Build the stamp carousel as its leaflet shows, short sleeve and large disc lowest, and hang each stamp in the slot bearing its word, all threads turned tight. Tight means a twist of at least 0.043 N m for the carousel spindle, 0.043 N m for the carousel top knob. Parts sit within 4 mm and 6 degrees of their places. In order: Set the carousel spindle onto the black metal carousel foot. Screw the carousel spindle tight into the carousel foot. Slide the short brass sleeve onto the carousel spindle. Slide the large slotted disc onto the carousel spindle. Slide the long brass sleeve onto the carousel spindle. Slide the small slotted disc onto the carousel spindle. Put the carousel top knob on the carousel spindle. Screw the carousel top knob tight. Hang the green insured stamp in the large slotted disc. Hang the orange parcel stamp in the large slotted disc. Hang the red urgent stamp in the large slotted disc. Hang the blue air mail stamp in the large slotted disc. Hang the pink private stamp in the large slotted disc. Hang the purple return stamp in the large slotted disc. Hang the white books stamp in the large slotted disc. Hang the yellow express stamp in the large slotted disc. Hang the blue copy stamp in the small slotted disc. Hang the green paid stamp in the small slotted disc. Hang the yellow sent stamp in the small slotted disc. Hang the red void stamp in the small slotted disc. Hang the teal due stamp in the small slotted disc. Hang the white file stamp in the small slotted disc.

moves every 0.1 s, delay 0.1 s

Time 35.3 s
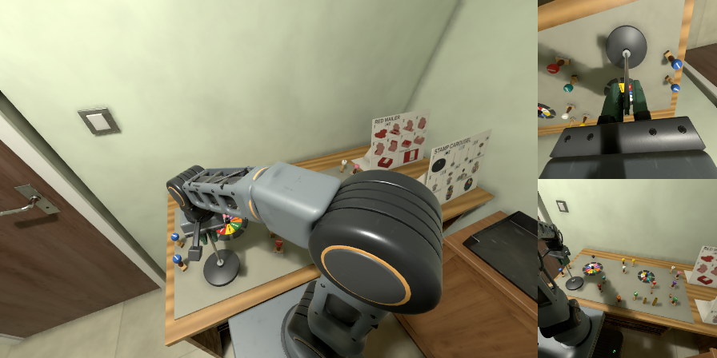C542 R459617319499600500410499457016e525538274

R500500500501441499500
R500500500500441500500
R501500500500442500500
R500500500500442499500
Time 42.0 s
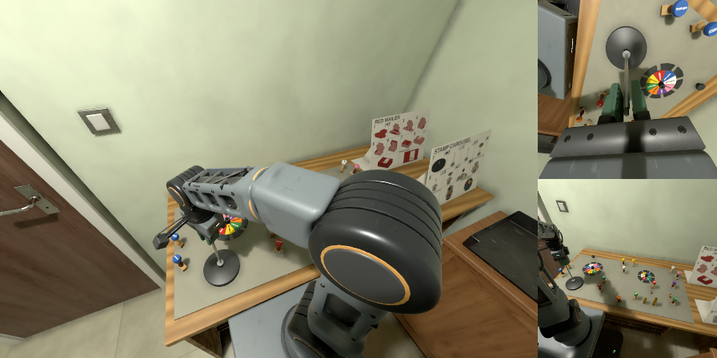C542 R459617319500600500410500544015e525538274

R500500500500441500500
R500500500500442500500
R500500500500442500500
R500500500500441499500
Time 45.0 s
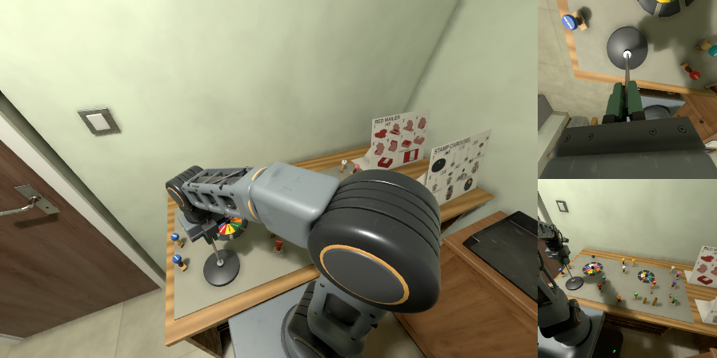C542 R459617319500600500574500567007e525538274

R500500500500553501500
R500500500500558501500
R500500500500558501500
R499500500500558501500
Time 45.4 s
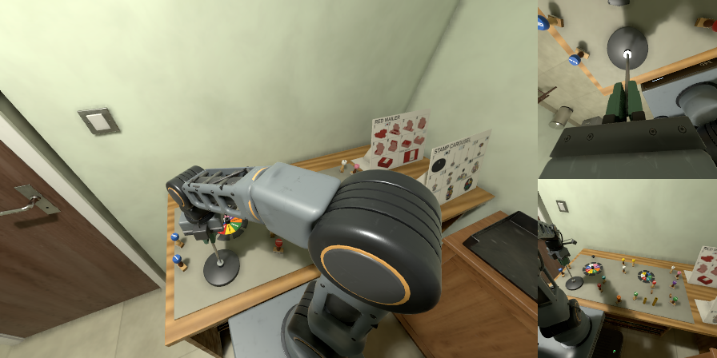C542 R459617319500600500600500503007e525538274

R499500500499559501500
R499500500499559501500
R499500500500550501500
R499500500500534501500
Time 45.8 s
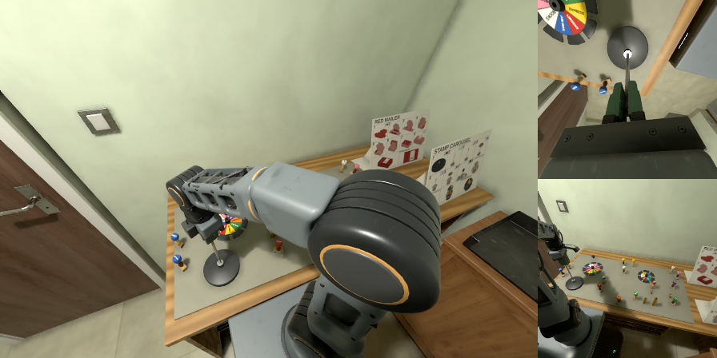C542 R459617319500600500565500424007e524538274

R499500500500523501500
R499500500500519501500
R499500500500519501500
R499500500500519501500
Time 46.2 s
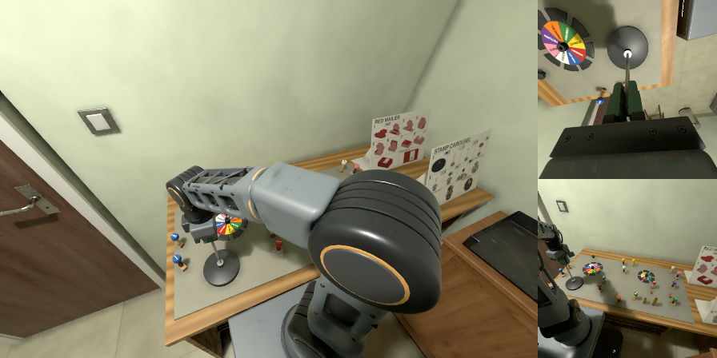C542 R459617319500600500528500404007e525538274

R499500500500528501500
R499500500500544501500
R499500501500555501500
R499500501500558501500
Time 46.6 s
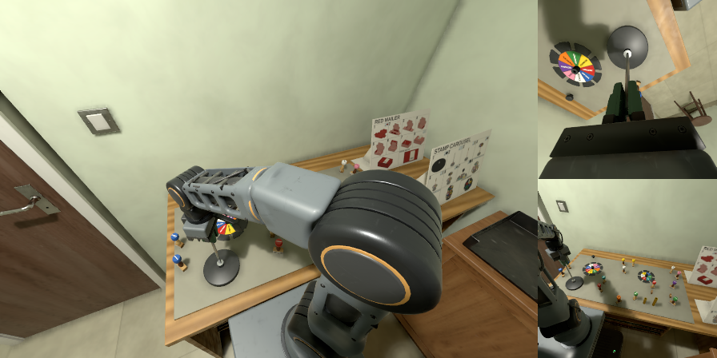C542 R459617319500600500481500402007e525538274

R499500501500558501500
R499500501500559501500
R499500501500559501500
R499500501500558501500
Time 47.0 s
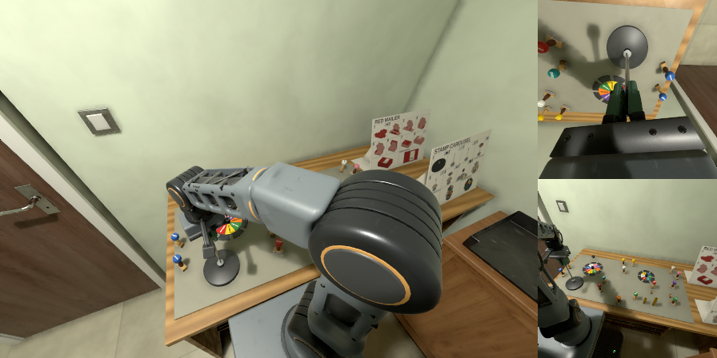C542 R459617319500600500412500453007e525538274

R499500501500558501500
R499500501500559501500
R500500501500559501500
R500500501500558501500
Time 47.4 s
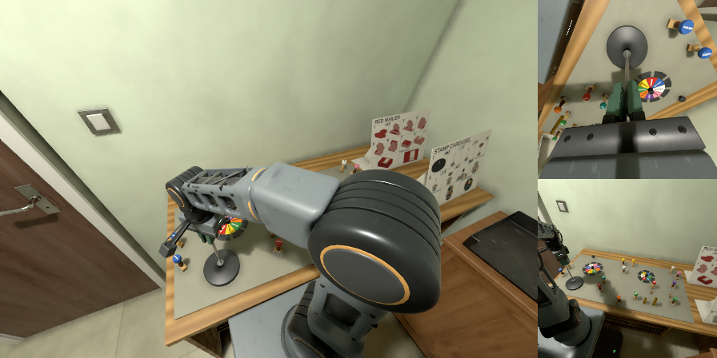C542 R459617319501600500408500540007e524538274

R500500501500558501500
R500500501500559501500
R500500501500559501500
R500500500500558501500
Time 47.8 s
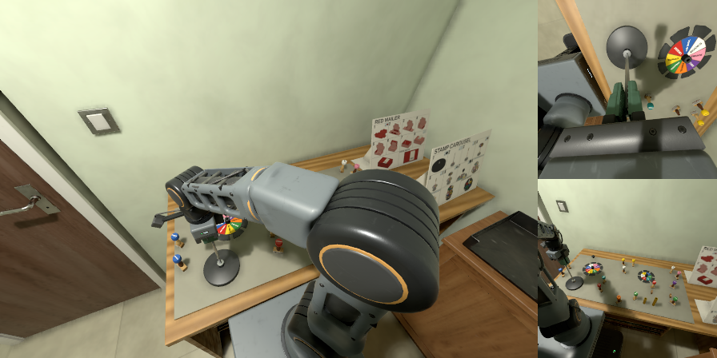C542 R459617319501600500474500596007e524538274

R500500500500545501510
R500500500500521501509
hold
hold
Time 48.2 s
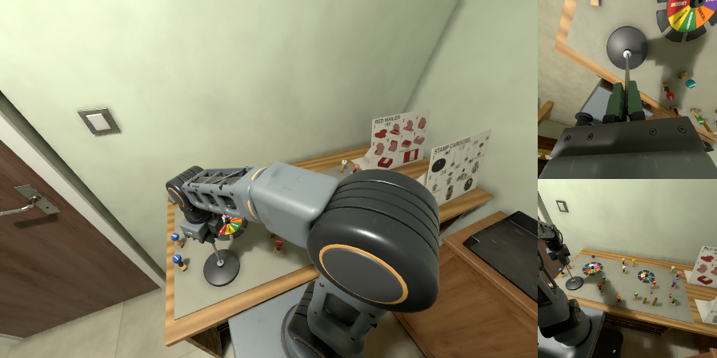C542 R459617319501600500536500593007e524538274

hold
hold
R500500500501488500500
R500500500501466500500
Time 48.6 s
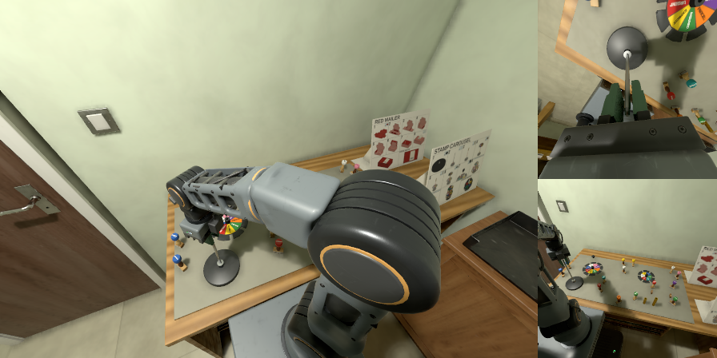C542 R459617319500600500536500593016e525538274

R500500500500451500500
R500500501500447500500
R500500501500446500500
R500500500500446499500
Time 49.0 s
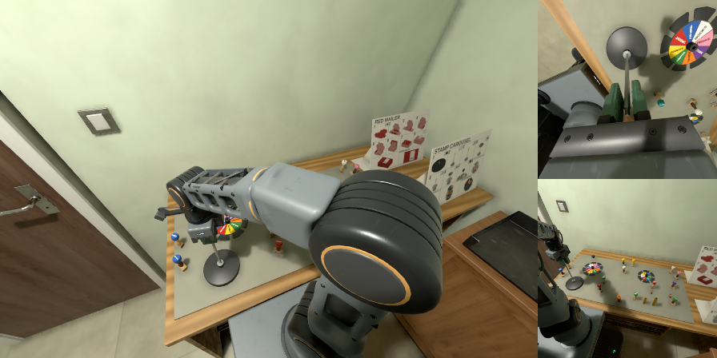C542 R459618319500600500472500596016e525538274

R500500500501446499500
R500500500501446500500
R500500500500446500500
R500500500500446500500
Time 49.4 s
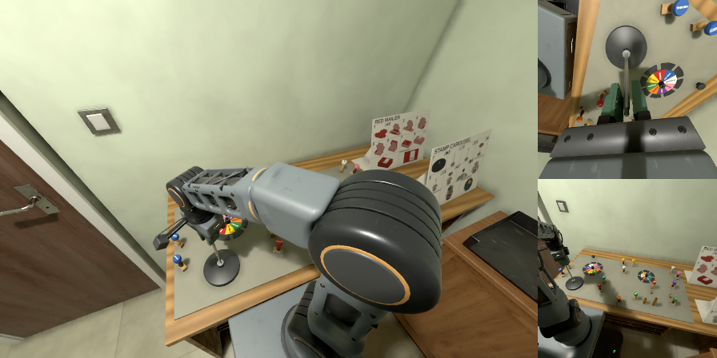C542 R459618319500600501411500545016e525538274

R500500500500446500500
R500500500500446499500
R500500500501446499500
R500500500500447500500
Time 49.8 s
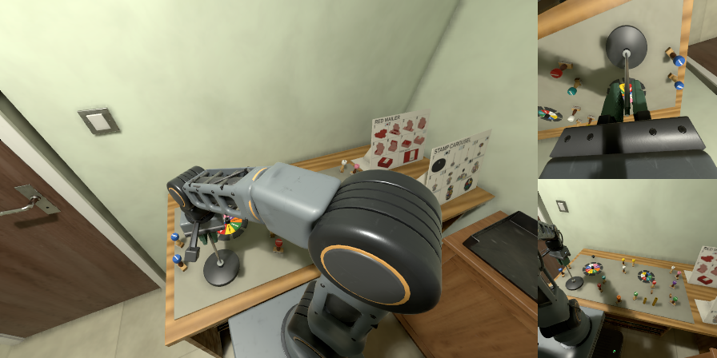C542 R459618319500600500407500464016e524538274

R501499500500447500500
R500500500500446500500
R500500500501458500500
R500500500501480500500
